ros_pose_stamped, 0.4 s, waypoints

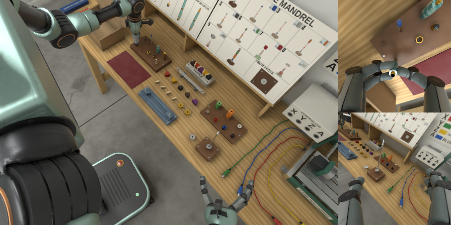R 408 -351 194, 75 55 -36, 66 -65 39, 126, tips 0 -75 146, 12 74 147, -12 74 147. L 508 425 65, 2 10 -100, -46 -88 -9, 5, tips 0 12 129, 12 -10 130, -12 -9 130. Base. Camera 170 -336 927, 27 35 -90, 84 -54 4
right_pose: {position: {x: 0.4085, y: -0.3511, z: 0.1942}, orientation: {x: -0.713, y: -0.416, z: -0.561, w: 0.057}}
right_gripper: {position: 0.1261}
right_thumb: {thumb_x: 0.0000, thumb_y: -0.0749, thumb_z: 0.1456}
right_index: {index_x: 0.0115, index_y: 0.0736, index_z: 0.1467}
right_middle: {middle_x: -0.0115, middle_y: 0.0736, middle_z: 0.1467}
left_pose: {position: {x: 0.5075, y: 0.4247, z: 0.0652}, orientation: {x: -0.970, y: 0.236, z: 0.004, w: 0.049}}
left_gripper: {position: 0.0047}
left_thumb: {thumb_x: 0.0000, thumb_y: 0.0121, thumb_z: 0.1292}
left_index: {index_x: 0.0115, index_y: -0.0099, index_z: 0.1303}
left_middle: {middle_x: -0.0115, middle_y: -0.0095, middle_z: 0.1301}
base: {forward: 0.0000, left: 0.0000, turn_left: 0.000}

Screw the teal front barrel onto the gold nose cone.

right_pose: {position: {x: 0.4083, y: -0.3509, z: 0.1942}, orientation: {x: -0.713, y: -0.416, z: -0.562, w: 0.057}}
left_pose: {position: {x: 0.5056, y: 0.4256, z: 0.0620}, orientation: {x: -0.826, y: 0.563, z: 0.000, w: 0.040}}
left_gripper: {position: 0.0000}
left_thumb: {thumb_x: 0.0000, thumb_y: 0.0097, thumb_z: 0.1279}
left_index: {index_x: 0.0115, index_y: -0.0070, index_z: 0.1293}
left_middle: {middle_x: -0.0115, middle_y: -0.0069, middle_z: 0.1289}
base: {forward: -0.0002, left: 0.0002, turn_left: 0.000}
